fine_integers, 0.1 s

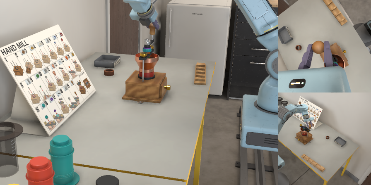R 547 -83 1020, -25 -67 -70, -94 34 1, 30. Base. Camera 230 1432 1312, 23 -91 -35, -97 -25 2
54674,-8284,102050,13937,-19785,5792,2974,0,0,0

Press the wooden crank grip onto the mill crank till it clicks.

54679,-8246,101438,13939,-19788,5784,0,-1,9,3
